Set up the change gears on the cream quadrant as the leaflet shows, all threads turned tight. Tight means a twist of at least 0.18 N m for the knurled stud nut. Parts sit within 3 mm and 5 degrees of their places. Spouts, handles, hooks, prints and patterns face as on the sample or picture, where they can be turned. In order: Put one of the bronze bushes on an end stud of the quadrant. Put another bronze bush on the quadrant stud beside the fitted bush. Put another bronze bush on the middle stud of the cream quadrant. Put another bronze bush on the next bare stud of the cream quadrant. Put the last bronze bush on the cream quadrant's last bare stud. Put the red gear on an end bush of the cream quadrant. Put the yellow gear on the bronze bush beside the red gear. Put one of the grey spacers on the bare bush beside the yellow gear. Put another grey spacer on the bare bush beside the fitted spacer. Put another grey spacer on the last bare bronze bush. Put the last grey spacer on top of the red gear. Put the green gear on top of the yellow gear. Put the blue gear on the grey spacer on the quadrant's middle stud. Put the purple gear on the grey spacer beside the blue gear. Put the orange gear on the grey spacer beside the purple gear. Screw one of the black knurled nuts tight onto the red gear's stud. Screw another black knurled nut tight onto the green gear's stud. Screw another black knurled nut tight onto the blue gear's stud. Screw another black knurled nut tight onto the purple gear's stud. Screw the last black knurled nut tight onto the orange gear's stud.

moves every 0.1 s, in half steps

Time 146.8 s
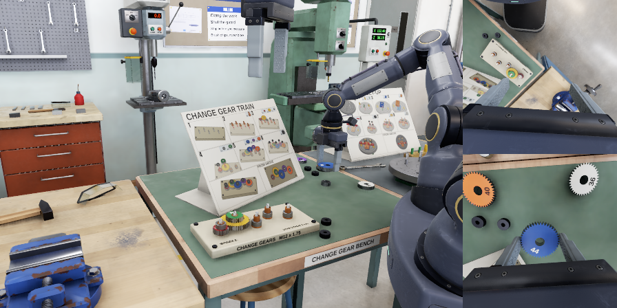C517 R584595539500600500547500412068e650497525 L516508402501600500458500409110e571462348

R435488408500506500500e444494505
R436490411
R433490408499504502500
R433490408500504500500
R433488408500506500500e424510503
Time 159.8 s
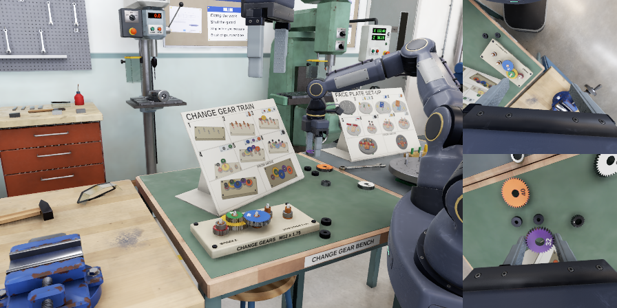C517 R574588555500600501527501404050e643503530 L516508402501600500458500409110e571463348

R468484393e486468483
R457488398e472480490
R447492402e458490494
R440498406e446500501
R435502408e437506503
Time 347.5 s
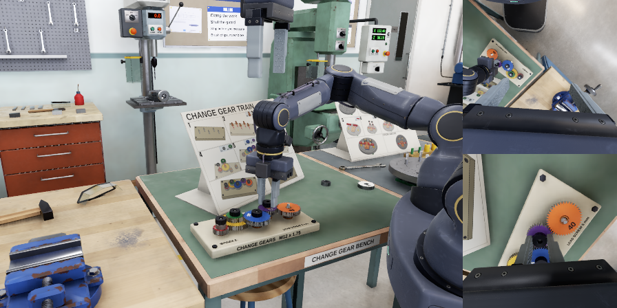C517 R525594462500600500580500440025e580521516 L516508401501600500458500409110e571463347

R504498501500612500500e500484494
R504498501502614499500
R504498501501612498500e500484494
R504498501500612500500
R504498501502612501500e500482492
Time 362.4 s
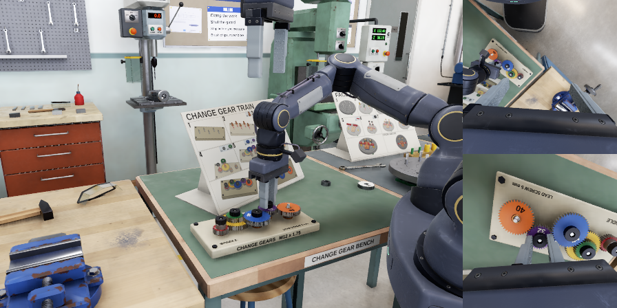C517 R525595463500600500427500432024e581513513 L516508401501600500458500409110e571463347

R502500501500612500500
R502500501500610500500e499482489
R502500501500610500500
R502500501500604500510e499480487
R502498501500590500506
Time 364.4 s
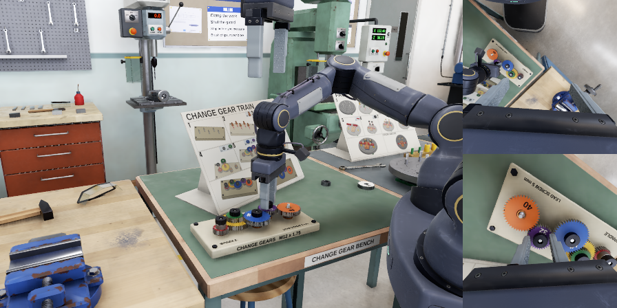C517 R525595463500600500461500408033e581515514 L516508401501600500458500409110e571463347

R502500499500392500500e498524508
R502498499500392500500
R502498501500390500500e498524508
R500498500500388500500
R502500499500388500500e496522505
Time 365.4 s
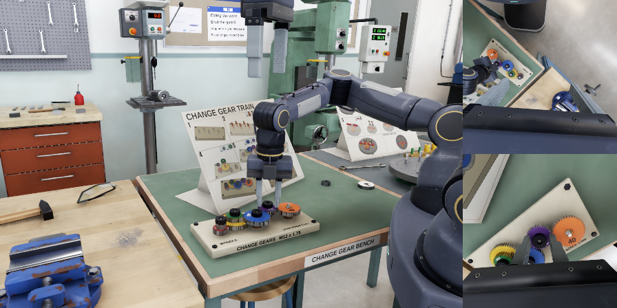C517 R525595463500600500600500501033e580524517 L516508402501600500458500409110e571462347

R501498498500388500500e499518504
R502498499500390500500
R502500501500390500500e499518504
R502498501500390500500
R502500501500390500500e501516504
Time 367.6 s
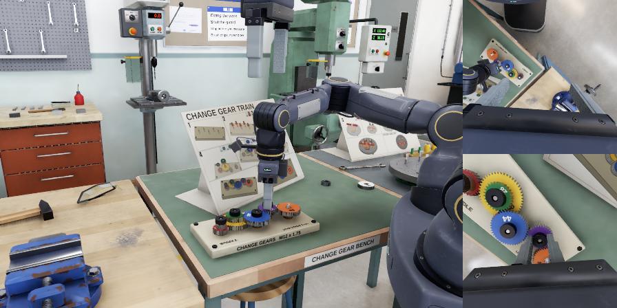C517 R525595463500600500528500596025e580529518 L516508401501600500458500409110e571463347

R502498501500608500500
R502498501500610500500e501490498
R502498501502612501500
R502498501502612501500e499486496
R502498501500610500500
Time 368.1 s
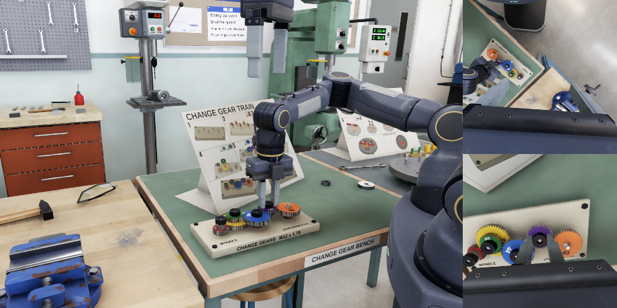C517 R525595463500600500592500539025e580526518 L516508401501600500458500409110e571463347

R502498501500610500500e501490498
R502498501500610500500
R502498501500608500500e499488496
R504498501500610500500
R504498501501612498500e500484494
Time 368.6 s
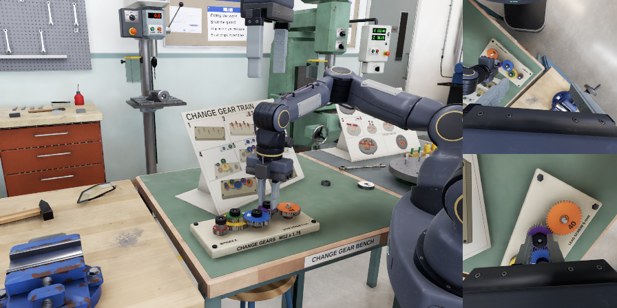C517 R525595463500600499577500436025e580522517 L516508401501600500458500409110e571463347

R504498501501610498500
R504498501501610498500e498486493
R504498501500610500500
R504498501500612500500e500484494
R504498501500610500500
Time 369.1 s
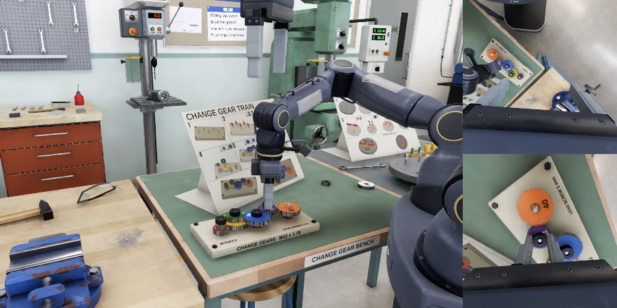C517 R525595463500600500488500401025e580517515 L516508401501600500458500409110e571462347

R504498501501610498500e498484491
R504498501501612498500
R504498499500610500500e499482489
R504498499502610501500
R502498499502612501500e498480487
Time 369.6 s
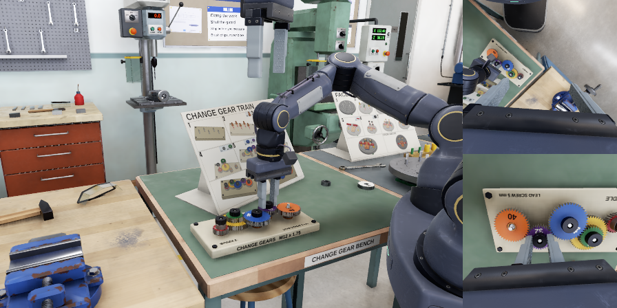C517 R525595463500600500410500457025e581512513 L516508402501600500458500409110e571463347

R502498499500608500500
R502498499500604500510e499480487
R502498501500592500506
R502498501500574500509
R502498501500542500500
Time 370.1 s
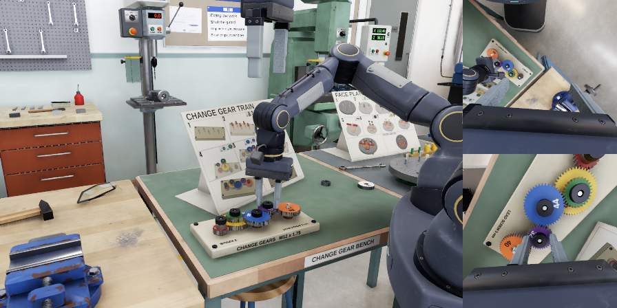C517 R525596463500600500409500540031e581506509 L516508402501600500458500409110e571463347

R502498499500510500500
R502498499500474500500e498512508
R502500499500446500500
R502500501500418500500
R502500501500400500500e500526515
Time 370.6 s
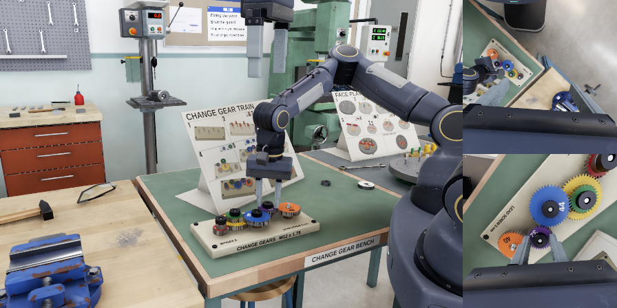C517 R525596463500600500401500512034e580508510 L516508402501600500458500409110e571462347

R502498499500392500500
R502498501500390500500e499526512
R502498499500390500500
R502500501500390500500e499526512
R502500499500392500500
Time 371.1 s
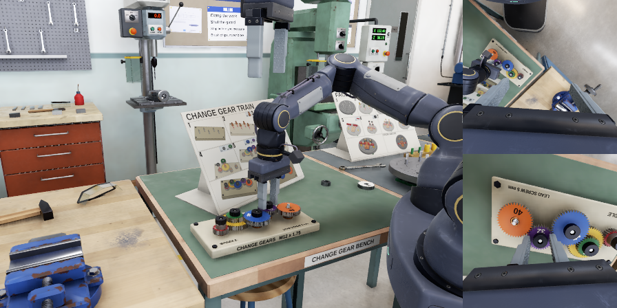C517 R525595463500600500435500424034e581514514 L516508401501600500458500409110e571463347

R502500501500390500500e497526510
R501498498500390500500
R502500501500392500500e500522508
R502498501500390500500
R502498501500388500500e498522506
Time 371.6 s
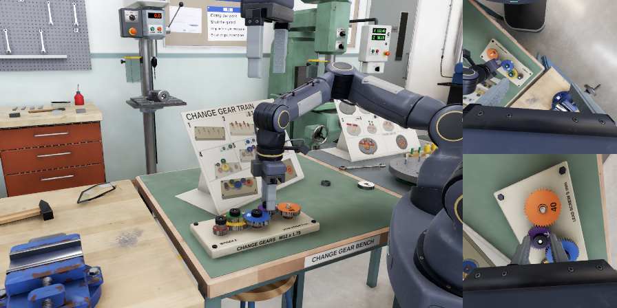C517 R525596463500600500528500404034e580520516 L516508401501600500458500409110e571463347

R501498498500390500500
R502500499500390500500e497518503
R502498501500392500500e497518503
R502500499500390500500
R502500499500390500500e499516504
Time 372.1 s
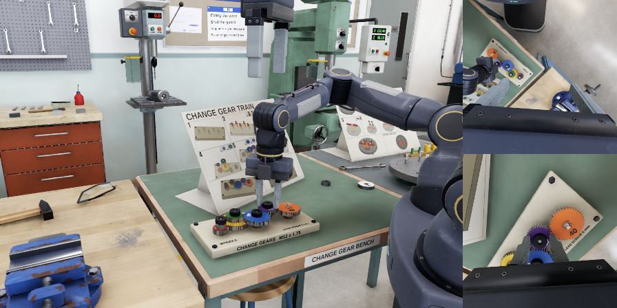C517 R525596463500600500596500471034e580524517 L516508402501600500458500409110e571463347

R502498499500388500500
R502498501500388500500e499520504
R500498500500388500500
R502500501500390500500e499518504
R502498499499390502500
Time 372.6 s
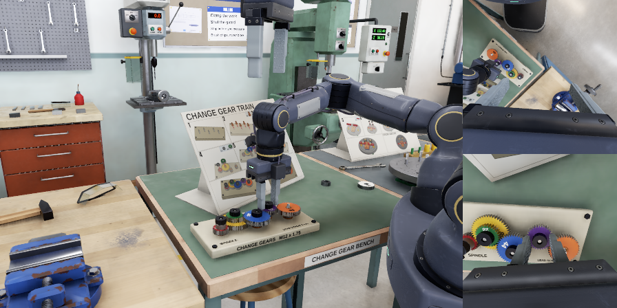C517 R525595463500600500576500565034e580528518 L516508402501600500458500409110e571463347

R502500499500390500500e498516501
R502498499500388500500
R502498501500390500500e499514502
R500498500500394500466
R501500498500406500500
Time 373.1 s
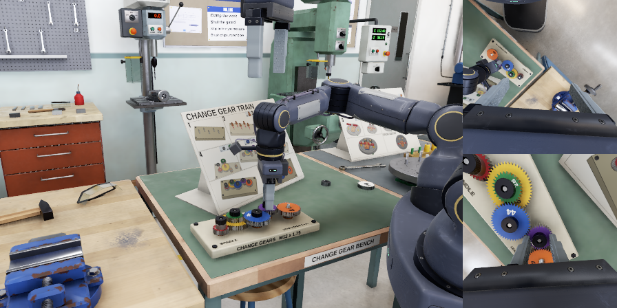C517 R525595463500600500487500599034e580531518 L516508402501600500458500409110e571463347

R502498499500430500500e499512502
R502498501500460500500
hold
hold
hold
hold
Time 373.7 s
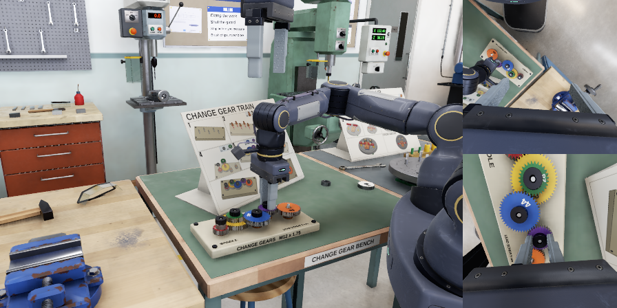C517 R525596463500600500455500589025e580532519 L516508401501600500458500409110e571462347

hold
R502498501500528500500
R502498501500558500500
R502498501500586500500e502492501
R502498501500602500500
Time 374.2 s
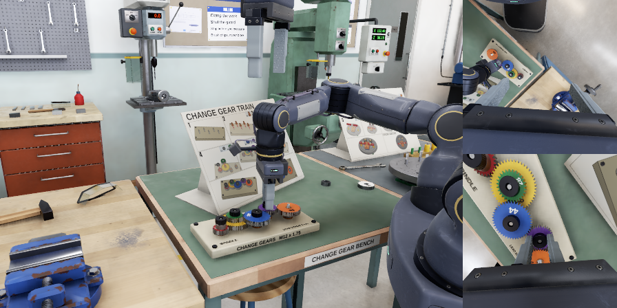C517 R525596463500600500499500600025e580531518 L516508401501600500458500409110e571462347

R502498501500614500500e499494498
R502498501500616500500
R502498501500616500500e501490498
R502498501502614501500
R502498501502612501500e501488498
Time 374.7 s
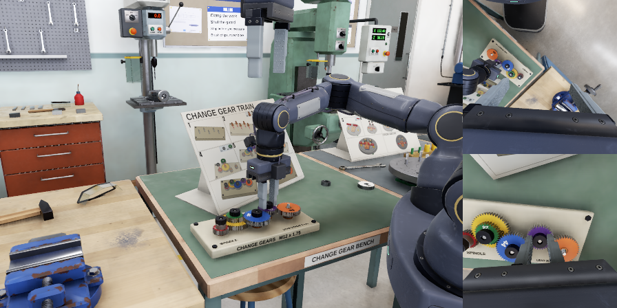C517 R525596463500600500586500551025e580528518 L516508402501600500458500409110e571463347

R502498501502614501500
R502498501500614500500e502486499
R502498501500616500500e499488496
R502498501502614501500
R502498501502614501500e499486496
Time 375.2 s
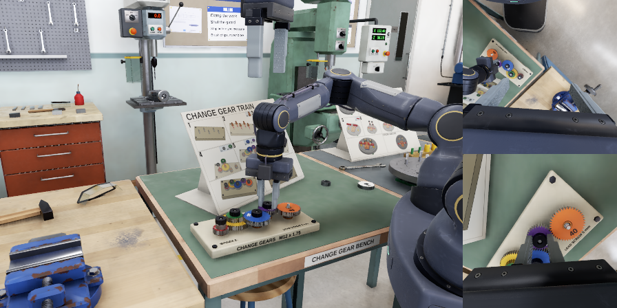C517 R525596463500600500588500452025e580524517 L516508402501600500458500409110e571462347

R502498501502616501500
R502498501500612500500e501486496
R502498501500616500500
R502498501500616500500e500484494
R502498501500616500500
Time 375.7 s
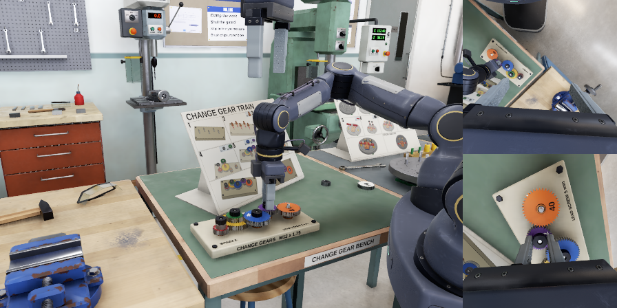C517 R525596463500600500505500400025e580519516 L516508401501600500458500409110e571463347

R502498501502616501500e498482491
R502498501502616501500
R502498501500618500500e500482492
R502498501500618500500
R502498501500612500500e500482492
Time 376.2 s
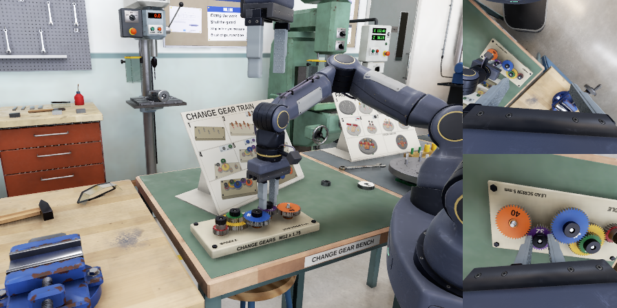C517 R525596463500600500417500444026e580514513 L516508402501600500458500409110e571463347

R502498501500598500500
R502498499500576500500
R502498499502546501500
hold
R502498499500504500500
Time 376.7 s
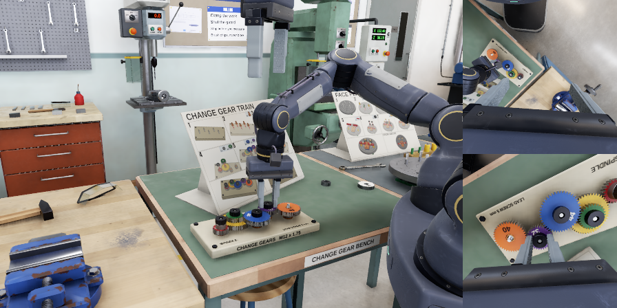C517 R525596463500600500401500487025e580510511 L516508402501600500458500409110e571462347

hold
R502498501500502500500
R502498501500514500500e499504502
R502498501500526500500
R502498499500522500500
hold
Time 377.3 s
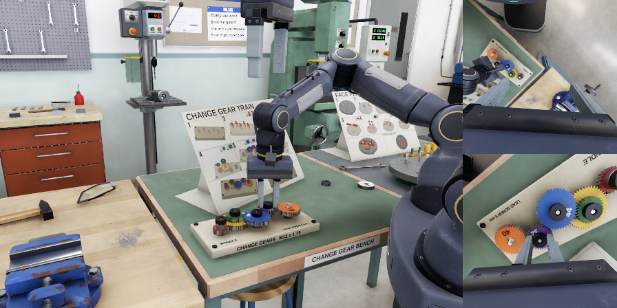C517 R525596463500600500400500499025e580510511 L516508402501600500458500409110e571462347

hold
hold
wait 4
R503498497500514500500
R503498497500526500500
R502498499500522500500
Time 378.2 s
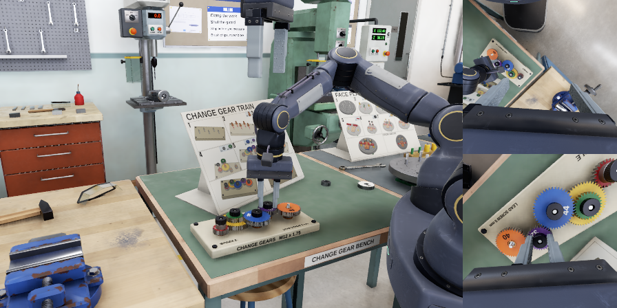C517 R525596462500600500401500511025e580509511 L516508402501600500458500409110e571462347

hold
hold
R502498501500502500510
hold
hold
hold
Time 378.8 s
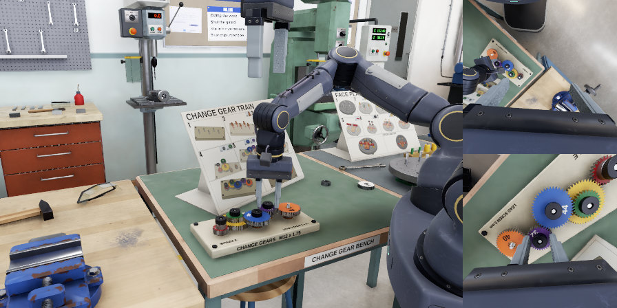C517 R525596462500600500401500513034e580509511 L516508401501600500458500409110e572462347

hold
hold
R502498499
R504484499
R508470500e513490506
R525456507
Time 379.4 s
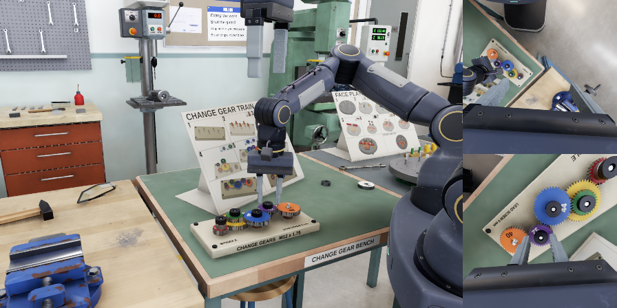C517 R526592463500600500401500513034e582507511 L516508401501600500458500409110e571463347

R542450512
R554450516
R556458514
R546468513e543476517
R531480509
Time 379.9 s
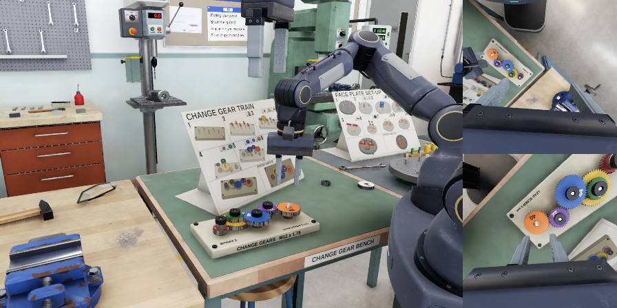C517 R538581466500600500401500513034e594498515 L516508402501600500458500409110e571463347

R515490504
hold
R502498499
hold
hold
B509501495
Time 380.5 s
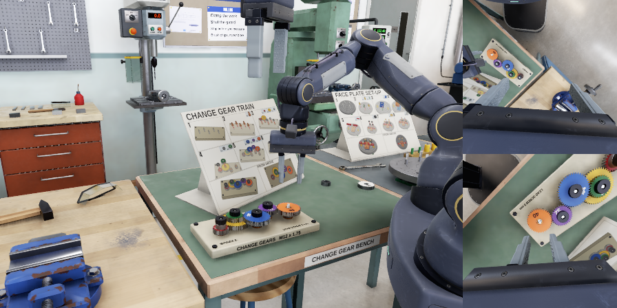C517 R540580467500600500401500513034e596497515 L516508402501600500458500409110e571462347

B523502487
B539503478
B549503473
B554503471
B551503472
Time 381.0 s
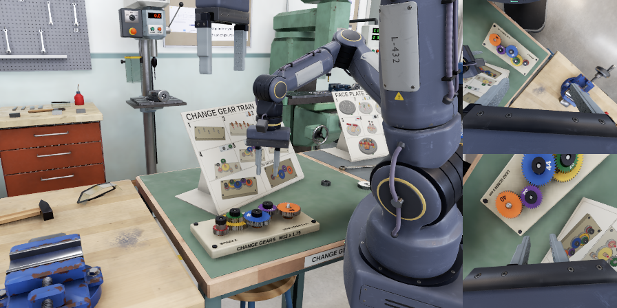C517 R524580483500600500402500522034e586497525 L495508420501600500450500413110e549462360

B541503477
B527503484
hold
hold
hold
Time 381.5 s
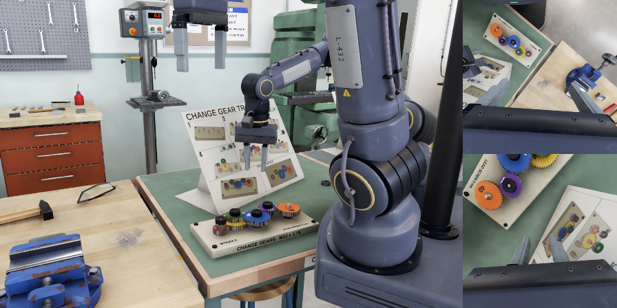C517 R519580489500600500403500525034e581497531 L488508427500600500447500415110e536462367

hold
hold
hold
hold
hold
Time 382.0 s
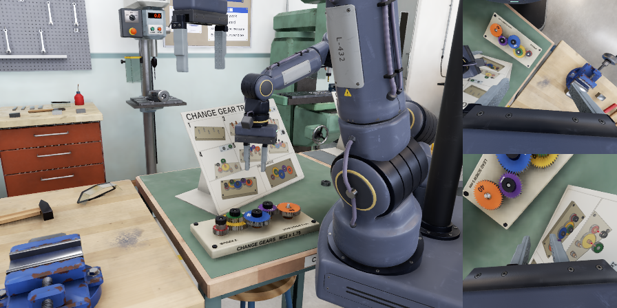C517 R518580490500600500403500525034e580497531 L487508428501600500447500415110e535462367

hold
hold
R517498513493506502506
R535498531486512504500
R558496552484514506500e596494530
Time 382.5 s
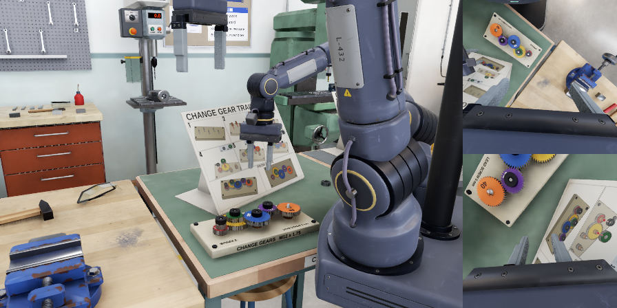C517 R523580494498600494405500531040e587496533 L487508428501600500447500415110e535462367

R571496564484514506500e615494527
R577496572484514506500e624492517
R576494574484514506500e621494506
R576494576484514506500e618498496
R578496577484514506500e613502489
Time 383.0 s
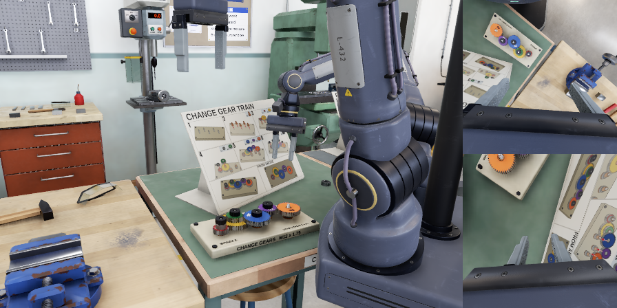C517 R543579514491598480409500542040e618495536 L487508428501600500447500415110e535462367

R577496578485514508500e606508485
R573496579485514508500e594512485
R572496583486514506500e585520485
R569496585485514508500e572526488
R565496585485514508500e561530491
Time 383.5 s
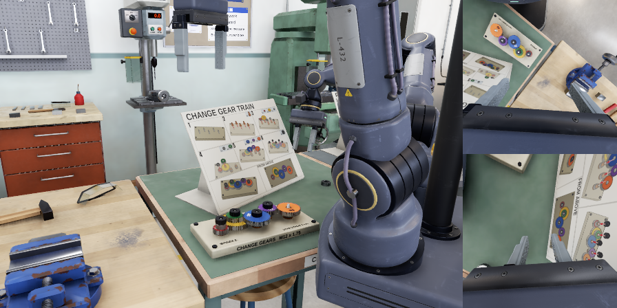C517 R561578535480593469416500553040e643499532 L487508428501600500447500415110e535462367

R560496588487514509500e549536497
R549496595487514509500e533544508
R536496600487514509500e515548519
R512500601487514509500e492556533
R490502601488514511500
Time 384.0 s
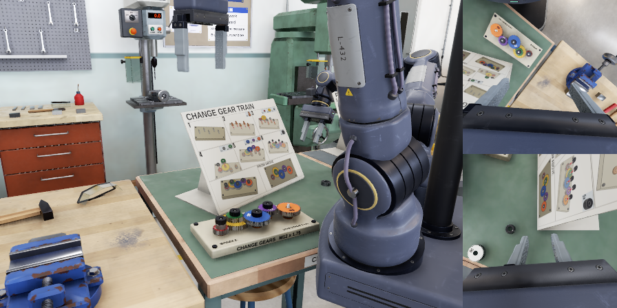C517 R570578562467586461423500564040e650510535 L487508428501600500447500415110e535462368

R459506592488514511500
R432510578488514511500
R411514562488514511500e420564548
R401516548488514511500e416560538
R394518534490514512500e413558533
